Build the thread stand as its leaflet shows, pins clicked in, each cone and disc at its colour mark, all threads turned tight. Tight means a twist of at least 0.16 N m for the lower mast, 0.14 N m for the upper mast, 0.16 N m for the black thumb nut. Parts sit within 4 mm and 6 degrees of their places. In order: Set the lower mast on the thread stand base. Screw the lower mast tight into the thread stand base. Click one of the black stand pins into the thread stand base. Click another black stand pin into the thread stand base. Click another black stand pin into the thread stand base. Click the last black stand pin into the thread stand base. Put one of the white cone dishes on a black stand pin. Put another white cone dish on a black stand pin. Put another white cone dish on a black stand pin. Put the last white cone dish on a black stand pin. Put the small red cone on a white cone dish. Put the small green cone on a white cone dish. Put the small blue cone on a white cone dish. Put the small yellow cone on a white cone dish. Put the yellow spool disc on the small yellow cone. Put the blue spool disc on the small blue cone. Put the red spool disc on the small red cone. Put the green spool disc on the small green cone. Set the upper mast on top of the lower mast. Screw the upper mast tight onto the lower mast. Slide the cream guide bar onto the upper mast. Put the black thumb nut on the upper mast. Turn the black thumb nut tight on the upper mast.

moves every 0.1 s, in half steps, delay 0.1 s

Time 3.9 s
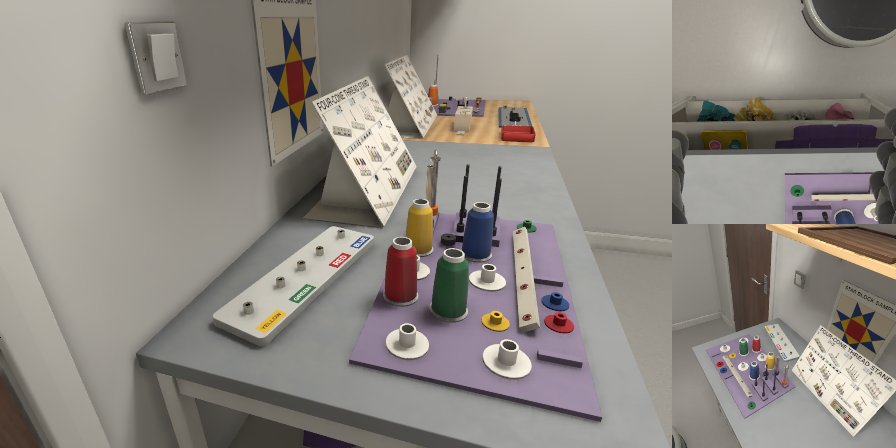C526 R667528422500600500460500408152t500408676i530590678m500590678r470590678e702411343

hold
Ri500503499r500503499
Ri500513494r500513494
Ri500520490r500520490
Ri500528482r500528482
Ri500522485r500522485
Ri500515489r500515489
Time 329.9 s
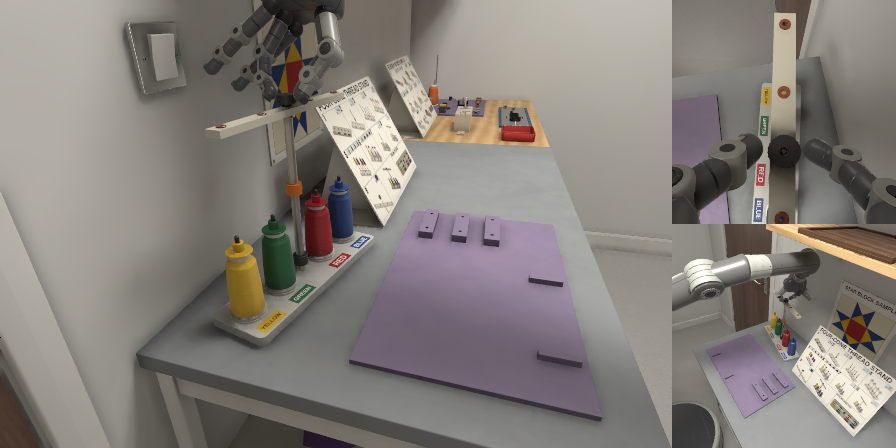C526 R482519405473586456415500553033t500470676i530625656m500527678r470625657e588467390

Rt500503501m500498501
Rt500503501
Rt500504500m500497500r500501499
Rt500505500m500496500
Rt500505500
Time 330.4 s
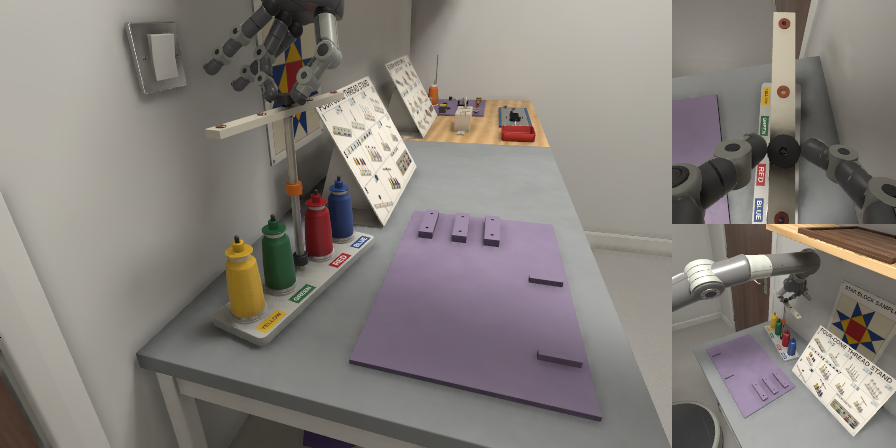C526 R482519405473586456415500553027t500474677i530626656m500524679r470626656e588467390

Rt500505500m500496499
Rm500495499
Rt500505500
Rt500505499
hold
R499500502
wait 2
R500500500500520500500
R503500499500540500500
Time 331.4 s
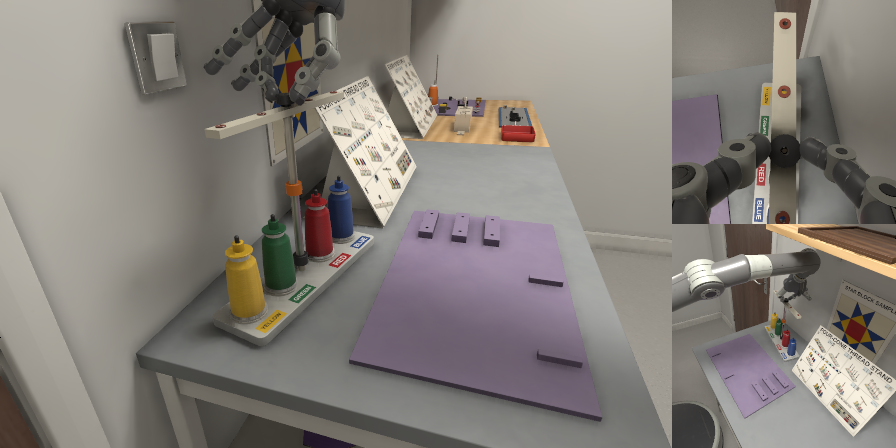C526 R482519405472586457416500555023t500477678i530626656m500523679r470626655e588467390

R505498498502548501500
R503500497502554501500
R502500494500564500500e561424474
R502500494500572500500
R500500494502572501500e526424427
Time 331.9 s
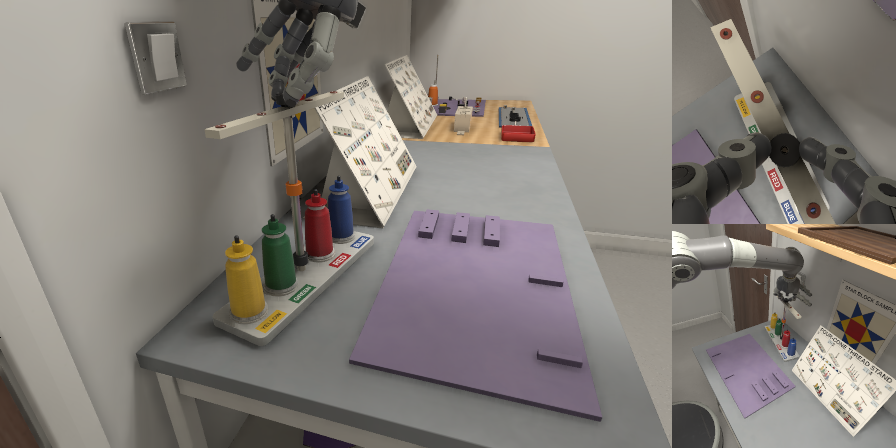C526 R483519405455586477456501590023t500477677i530626656m500523679r470626655e604448387

R500500494502570501500
R500500496502566501500
R500500496502564501500
R500500496500564500500
R498500495501562498500
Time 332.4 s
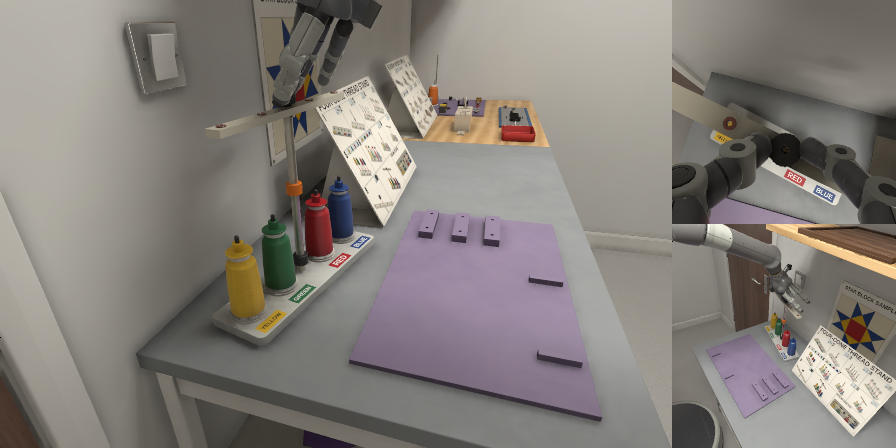C526 R483519404449586509519501598022t500477677i530626656m500523679r470626655e607432367

R497500497503562499500
R497500497503564499500
R495500496503568499500
R495500496503572499500
R494500498503576499500
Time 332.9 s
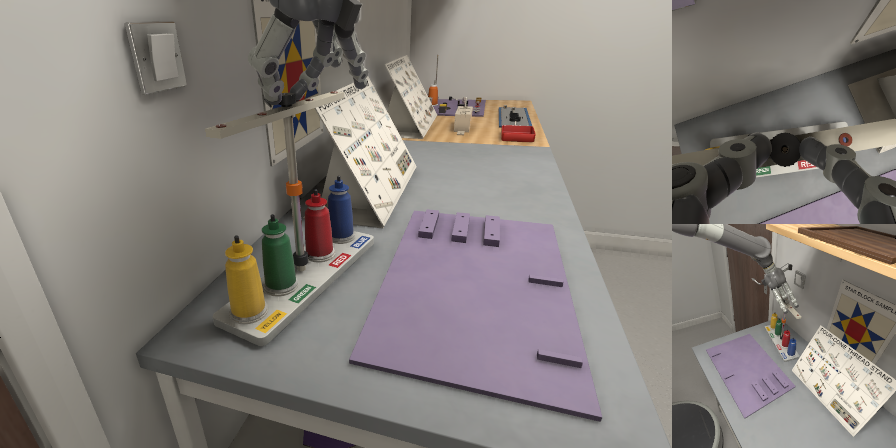C526 R482519403464586536572501569022t500477677i530626655m500523679r470626655e598431348

R494500498503580499500
R494500500501582498500
R493500501501576498500
R495500502503564499500
R497500501503556499500
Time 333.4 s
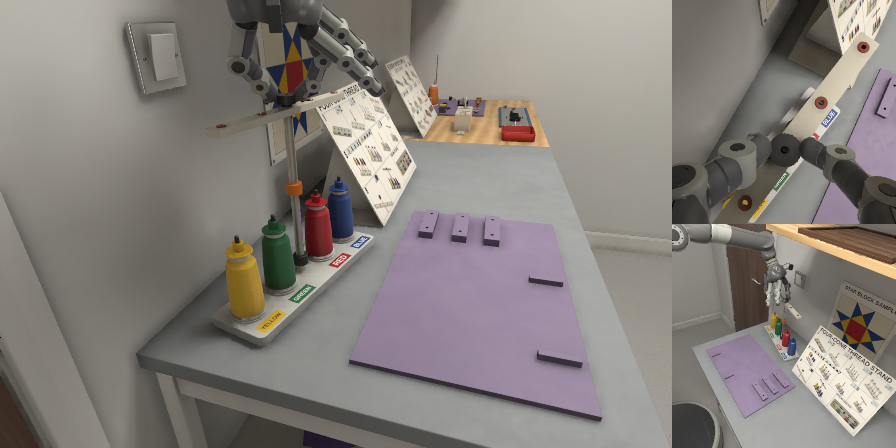C526 R481519403498586551600500503022t500477677i530626655m500523679r470626655e578446337

R498500499501540498500
R500502500500518500500
R502502501500504500500
hold
hold
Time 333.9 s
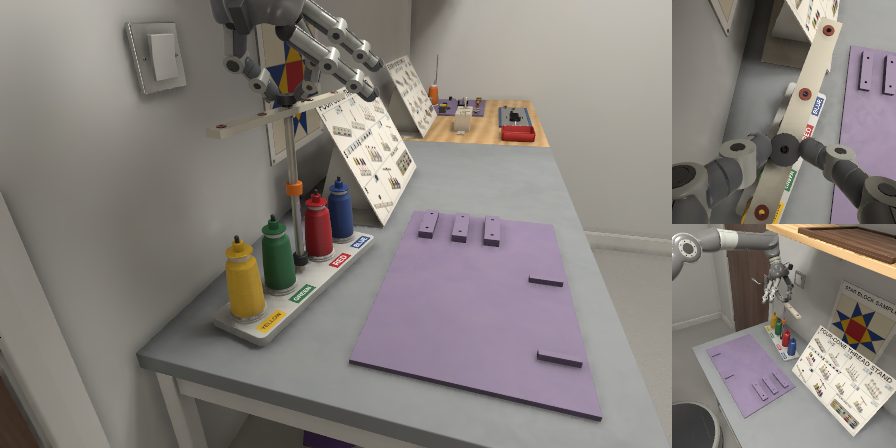C526 R481519403510586550598501479022t500477677i530626655m500523679r470626655e568459338

hold
Rt500502500m500498500
Rt500499500m500501500
Rt500498500m500502500
R502502501500496500500t500497500m500503500
R504500502500476500500t500496500m500504500
R504496502500454500500t500492499m500506499e554426496
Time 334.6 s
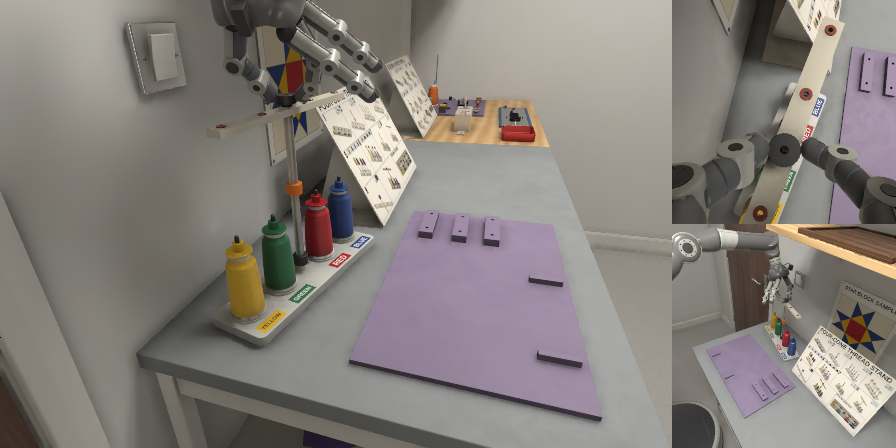C526 R481519403509586551598500483026t500475678i530626655m500525679r470626655e568458338

R507492499500444500500t500494499i500499501m500503499r500499501
R506494500500430500500t500497499m500501499
R506498500497416501500t500500499
R508496501497416501500r500499501
R507494503499420502500m500499500
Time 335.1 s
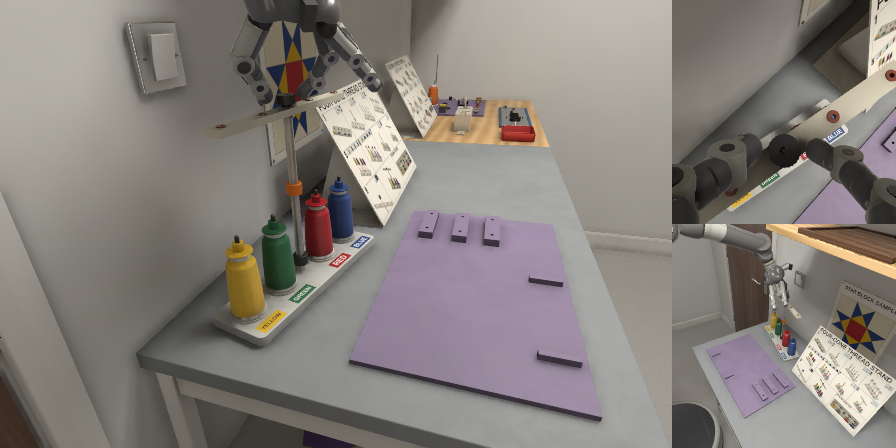C526 R482519403477586546589499546035t500470676i530625656m500528678r470626656e586438340

R503498503499426502500
R502500505497432501500
R504500506497434501500
R503498508497436501500
R501498507497436501500e534510579
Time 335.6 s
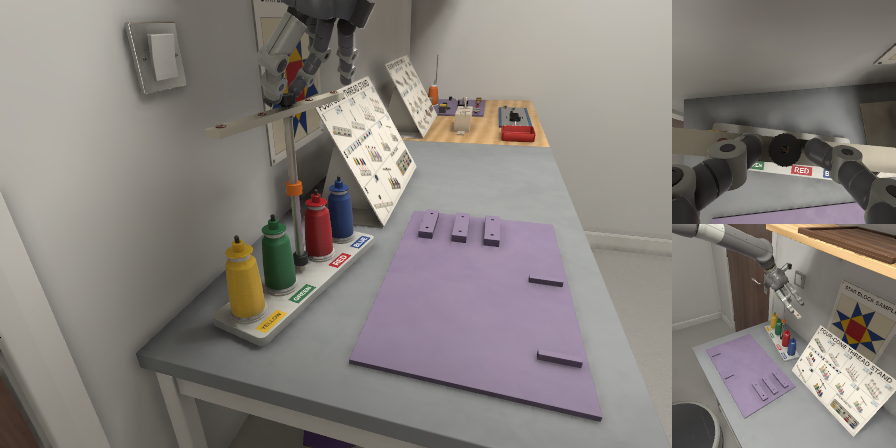C526 R483519404454586522541499591034t500470676i530625656m500527678r470625657e602430353

R501498507497436501500
R501498509497436501500
R499500508497434501500e510544589
R499500508497432501500e501556590
R499500513497430501500
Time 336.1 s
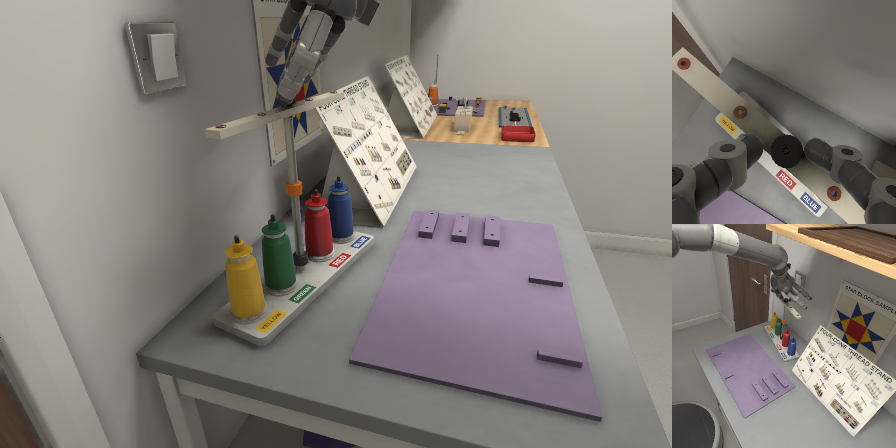C526 R483518404450586491481499598034t500470676i530625656m500527678r470625657e607436374

R496500509496426500500
R495502507496430500500
R498504506498442499500
R498502504498450499500
R497502503498452499500
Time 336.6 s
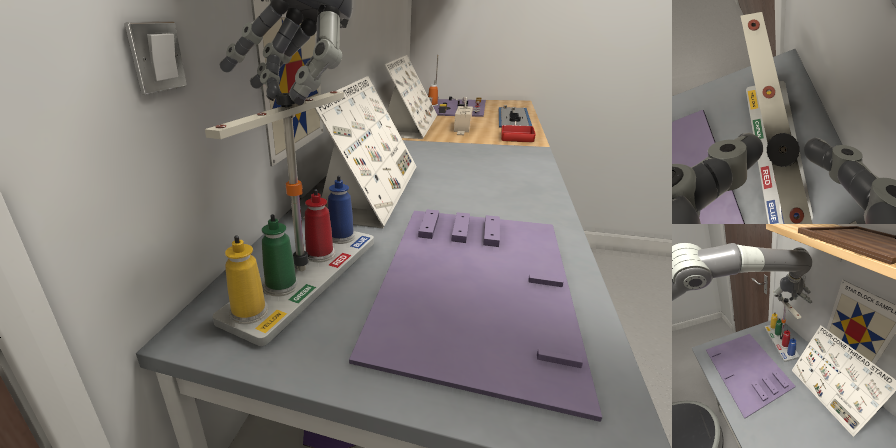C526 R482519405465586463427500569034t500470676i530625656m500527678r470625657e598455389

R495504502498466499500
hold
R503498499
hold
Rt500505500i500501499m500497500r500501499
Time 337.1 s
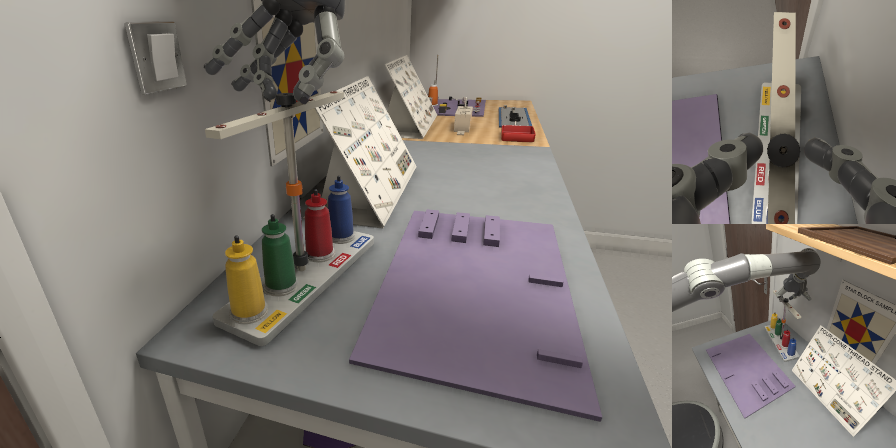C526 R482519405473586456415500553034t500470676i530625656m500527678r470625657e588467389

Rt500503501
Rt500503501
Rt500504500m500497500r500501499
Rt500505500m500497500
Rt500505499m500497500
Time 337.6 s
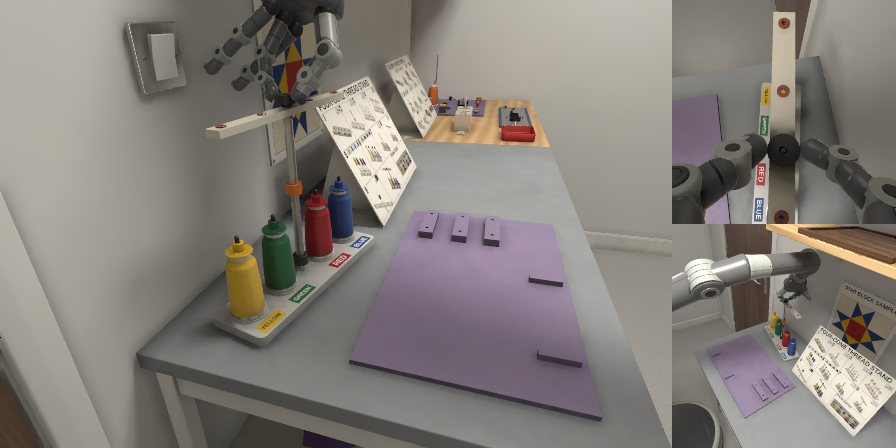C526 R482519406473586456415500553026t500474677i530626656m500524678r470626656e588467389

Rt500505500m500497500
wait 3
Rm500496499
hold
hold
R500502500500520500500
R503502499500540500500e566436513
R505500498502548501500
